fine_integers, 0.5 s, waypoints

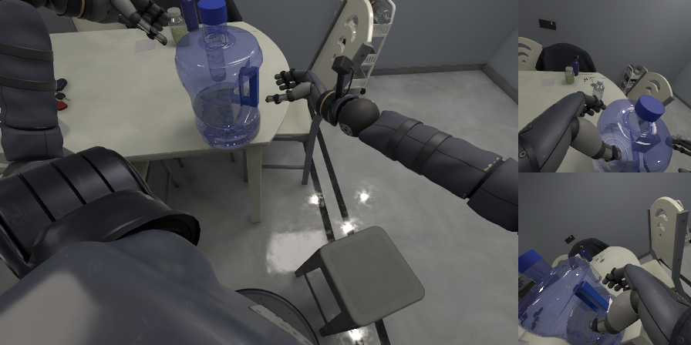R 514 335 952, -36 88 -32, 92 38 1, 67, tips 15 6 125, 21 88 126, 4 88 125, -12 89 122, -28 90 109. L 385 550 1074, 55 -49 -67, -67 -74 0, 79, tips 15 -2 126, 21 -94 126, 4 -97 125, -12 -96 121, -28 -97 106. Camera 105 46 1314, 43 36 -82, 64 -77 0
51440,33475,95234,-10983,-16467,-7955,6699,1504,593,12472,2065,8805,12578,416,8781,12528,-1230,8854,12159,-2778,9021,10887,38497,55029,107399,24616,-9418,10871,7865,1524,-204,12566,2087,-9438,12609,383,-9700,12515,-1242,-9647,12140,-2807,-9720,10608

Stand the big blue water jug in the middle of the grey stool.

51466,33497,95212,-10993,-16463,-7952,6716,1517,560,12471,2062,8825,12577,416,8800,12530,-1233,8835,12159,-2770,9019,10927,38772,53100,108394,25410,-8121,11268,8333,1522,246,12407,2087,-9614,12494,382,-9612,12540,-1247,-9622,12143,-2810,-9666,10637
